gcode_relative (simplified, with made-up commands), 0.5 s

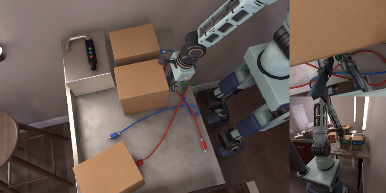R 454 -56 924, 25 -5 -97, -4 -100 4, 29. Base. Camera 638 401 1853, -7 -42 -90, -97 25 -4

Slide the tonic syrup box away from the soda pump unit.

G91 G1 X-17.2 Y-40.5 Z67.5 A0.1 B0.9 C0.0 S29.5
